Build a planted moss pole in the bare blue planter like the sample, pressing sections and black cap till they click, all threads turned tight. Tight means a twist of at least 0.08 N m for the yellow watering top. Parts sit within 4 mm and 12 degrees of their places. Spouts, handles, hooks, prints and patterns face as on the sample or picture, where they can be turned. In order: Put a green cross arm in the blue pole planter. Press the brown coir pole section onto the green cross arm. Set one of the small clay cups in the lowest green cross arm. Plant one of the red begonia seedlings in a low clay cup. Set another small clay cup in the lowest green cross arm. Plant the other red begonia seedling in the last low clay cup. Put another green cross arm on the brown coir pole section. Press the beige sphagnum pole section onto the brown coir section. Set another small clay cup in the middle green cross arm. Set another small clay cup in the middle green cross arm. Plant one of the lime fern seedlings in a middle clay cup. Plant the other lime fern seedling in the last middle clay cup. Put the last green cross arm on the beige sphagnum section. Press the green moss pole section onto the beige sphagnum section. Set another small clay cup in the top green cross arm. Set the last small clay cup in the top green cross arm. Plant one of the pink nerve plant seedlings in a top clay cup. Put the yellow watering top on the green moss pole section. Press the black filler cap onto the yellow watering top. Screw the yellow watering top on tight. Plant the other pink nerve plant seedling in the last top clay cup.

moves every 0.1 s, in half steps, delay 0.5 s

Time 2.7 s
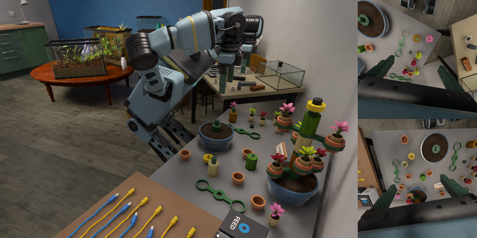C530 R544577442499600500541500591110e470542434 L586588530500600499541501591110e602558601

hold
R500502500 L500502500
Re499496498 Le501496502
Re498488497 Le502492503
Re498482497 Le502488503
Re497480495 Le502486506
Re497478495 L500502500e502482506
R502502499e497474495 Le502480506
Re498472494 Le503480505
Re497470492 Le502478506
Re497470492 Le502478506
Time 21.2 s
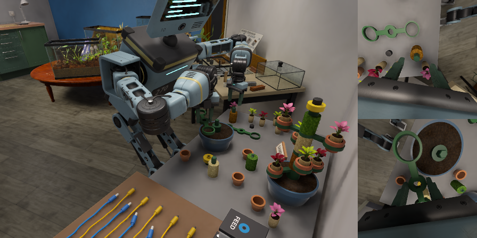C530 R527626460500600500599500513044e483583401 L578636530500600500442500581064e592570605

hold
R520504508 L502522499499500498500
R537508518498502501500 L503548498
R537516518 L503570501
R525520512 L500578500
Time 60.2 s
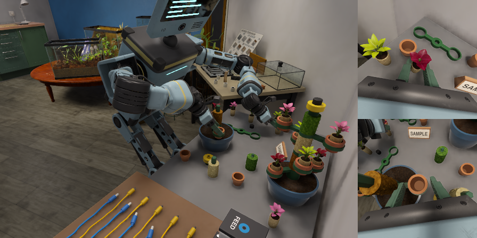C530 R544634455563578507509501400063e467563395 L634657497576564488484499401028e596596576

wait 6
R498478497 L496472498500502500500
R494456487500502500500 L491446494500506500500
R482450466499510506500 L484444487500518500500
R469460448499522513500 L476458483500532500500
R464468437500528514500 L471466479500538500500
R462474434501528516500e444490493 L467468477500538500500e500474529
R461478432501528519500e447498493 L464472476500538500500e499472527
R459482431503530518500e448508492 L464472476500538500500
R459482434501530516500e447514490 L462476477501538502500
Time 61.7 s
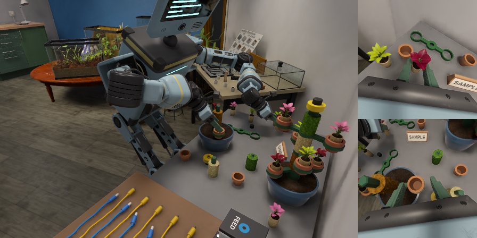C530 R542627451562579504506501400063e461557394 L632649496575564483478499402028e597592579

R459484434503530515500 L461476476501538502500
R459484434504528517500 L461478476500538500500
R460484435504528517500 L459476475498538501500
R467486445505524514500e469516497 L459478475498538501500
R474490459504518509500 L460478477500538500500
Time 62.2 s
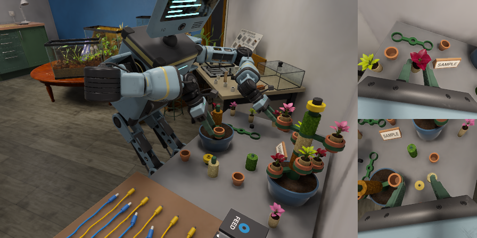C530 R533620436550586492483501402063e447554393 L624641490566564460448500414028e597585587

R487496477502510506500 L458480478500538500500
L458480478500538500500
R500500500 L458482478501538502500e501470494
L458480478500538500500e501468494
L455480477498538501500e501466487
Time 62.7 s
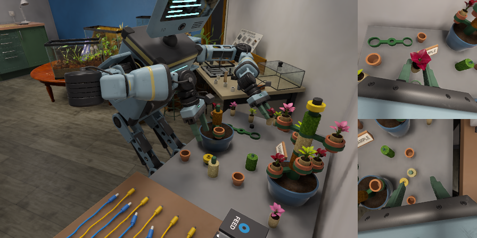C530 R521615417532593484455500410063e435557392 L612633483545564438419499441028e596581592

L455482480501538502500
L455482480500538500500
L456480479500538500500
L458484481500538500500
L458484481500538500500
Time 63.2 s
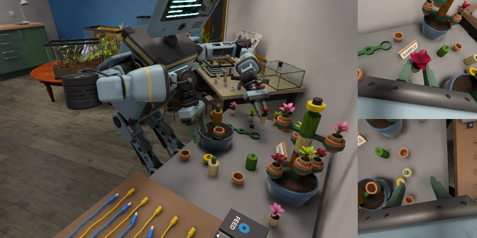C530 R520615414529594484451500413063e434558392 L601629477523564427405500470028e596574592

L455486480500538500500
L453484481500540500500
L451484482500540500500
L453484484500540500500
L454486483500538500500
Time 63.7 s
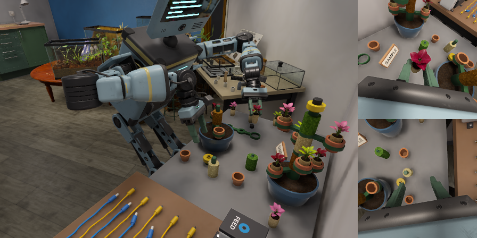C530 R519615414529594484452500413063e434558392 L589624471496564423400500505028e596565587

L456486482500538500500
L454486483500538500500
L455486485500538500500
L455488485500538500500e496508449
L457490484500538500500e494504446
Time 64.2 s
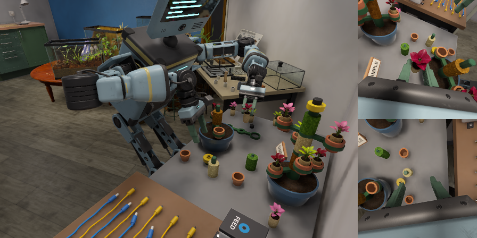C530 R519615414529594484452500413063e434558392 L576619466467564431410500543028e598571580

L457490484500538500500
L455492485500538500500
L455492485500538500500
L458496485500538500500
L458498485500538500500
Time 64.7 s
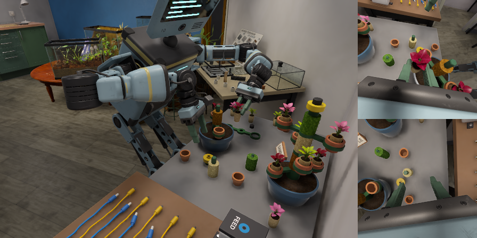C530 R520615414529594484452500413063e434558392 L563615462445565447431500572028e598576567

L459504487500538500500
L466516489500536500500
L475524493500532500500
L486518497500520500500
hold
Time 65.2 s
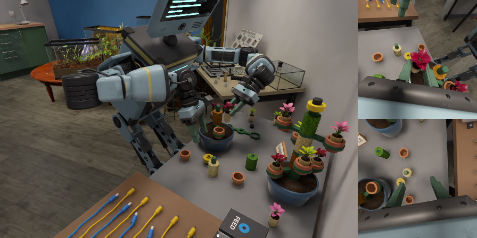C530 R519615414529594484452500413063e434558392 L552613457429564471461500592028e594578551

hold
hold
L503520498
L502540496501500502500e497516495
L501548497e495520493
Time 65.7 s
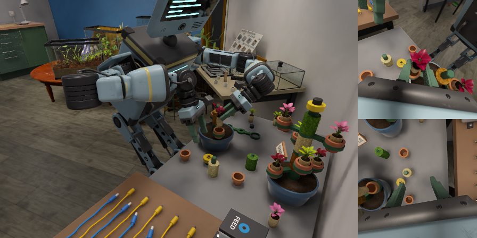C530 R519615414529594484452500413063e434558392 L544617455424564493490500600028e588581536

L500544500
L500538500
L500528500
L500514500
L500506500500500500531
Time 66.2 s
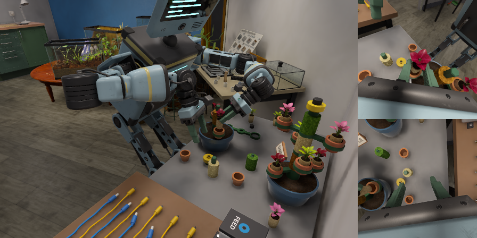C530 R519615414529594484452500413063e434558392 L544621455423564493490499600028e588583536

hold
hold
hold
hold
hold
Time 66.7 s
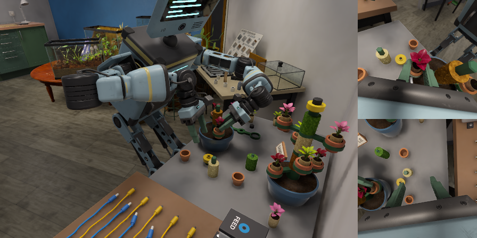C530 R520615414529594484452500413063e434558392 L544630455423564493490499600028e587588535

R513504505501504502500 L523480501
R527512511505510507500 L546464507
R534528513508518512500 L561476528500502490500
R531542513510524515500 L562502552501504480500
R526550513514528517500 L558522562502506472500e524470549
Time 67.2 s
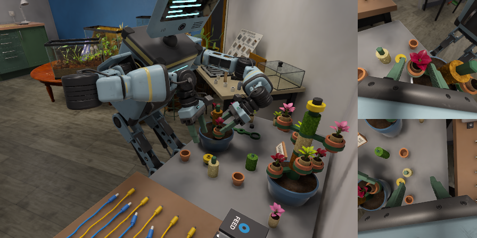C530 R519615414529594484452500413063e434558392 L544630454423564493490499600059e587588535

R526552513514528517500 L553536566503508466500
R527552515515528514500 L548542566501510463500
R527550515515528514500 L545546566501510463505
R525544512514526513500e550514509 L545544566501510463500
R520538511514522510500 L545544566501508463500
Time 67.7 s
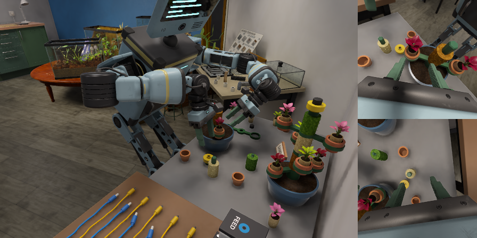C530 R526621417520597486441500419063e446557392 L556626460428569494492500600059e590583541

R512522506509512506500 L544544564499508464500
R504508502 L543544563499508464500e509484548
L543542563498510462500e507482549
L543542563497510463500e505486550
L538536554497508468500
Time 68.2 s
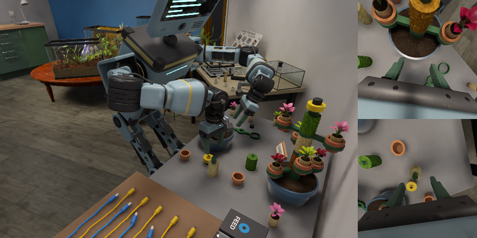C530 R533635421502600498421500439063e462561394 L570638480458591500501500600064e595577555

L530528543497504475500
L516516523500502486500
hold
L500500500
hold
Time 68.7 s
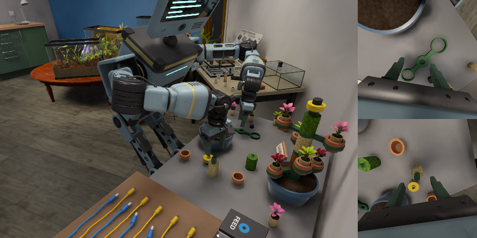C530 R534637421500600500419500442063e465563394 L581649495488599501508500600064e598573569

L500504500
L499520498
L498538497
L499548498499500503500
L500550500
